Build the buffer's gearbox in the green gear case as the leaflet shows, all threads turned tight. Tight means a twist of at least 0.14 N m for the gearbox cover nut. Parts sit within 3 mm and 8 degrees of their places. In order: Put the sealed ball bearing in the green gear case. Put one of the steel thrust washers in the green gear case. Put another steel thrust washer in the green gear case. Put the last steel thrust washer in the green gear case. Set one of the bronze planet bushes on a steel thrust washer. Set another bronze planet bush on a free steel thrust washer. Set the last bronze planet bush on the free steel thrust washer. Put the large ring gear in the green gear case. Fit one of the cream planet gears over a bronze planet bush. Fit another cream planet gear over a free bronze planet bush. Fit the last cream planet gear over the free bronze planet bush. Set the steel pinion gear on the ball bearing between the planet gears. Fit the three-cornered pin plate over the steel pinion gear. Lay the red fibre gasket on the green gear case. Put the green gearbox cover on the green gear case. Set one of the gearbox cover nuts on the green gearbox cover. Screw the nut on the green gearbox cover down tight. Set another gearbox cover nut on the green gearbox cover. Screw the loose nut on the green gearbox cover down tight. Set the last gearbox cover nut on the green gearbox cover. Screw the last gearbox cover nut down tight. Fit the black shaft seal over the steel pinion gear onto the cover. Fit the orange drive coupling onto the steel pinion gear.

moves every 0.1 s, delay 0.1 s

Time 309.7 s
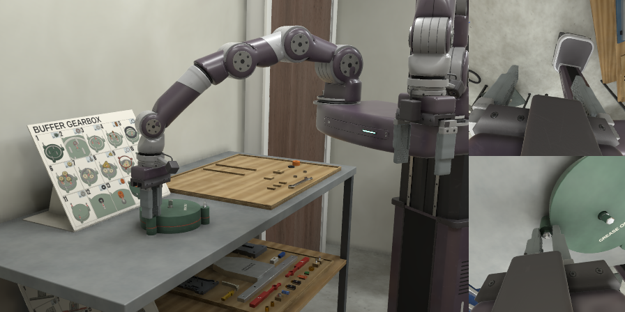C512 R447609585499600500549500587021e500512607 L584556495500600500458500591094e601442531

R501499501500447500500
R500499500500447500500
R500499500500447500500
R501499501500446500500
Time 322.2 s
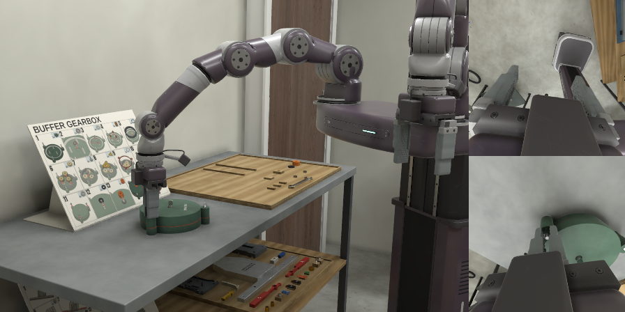C512 R447610585500600500462500593012e499511606 L584556495500600500458500591094e601442530

R501500500500554500500
R501500500500553500500
R501500501500555500500
R501500501500554500500
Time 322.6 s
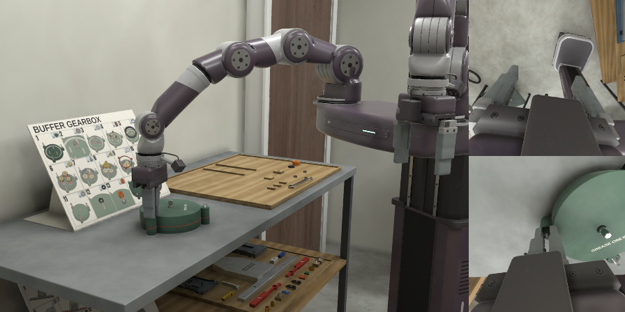C512 R447610585500600500553500585012e499511606 L584556495500600500458500591094e601442530

R501500501500555500500
R501500501500554501500
R501500501500554501500
R501500501500554500500
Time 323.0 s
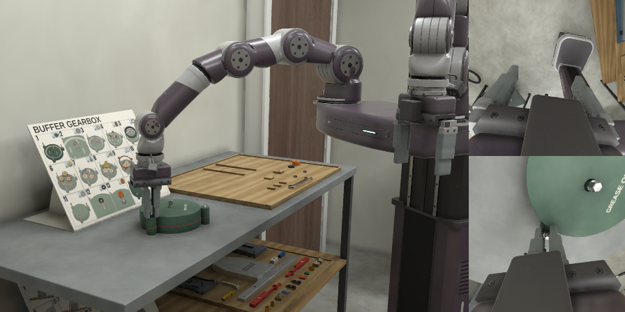C512 R447610585500600500596500528012e499511606 L584556495500600500458500591094e601442530

R501500501500552500500
R501500501500541500500
R501500501500528500500
R501500501500522500500
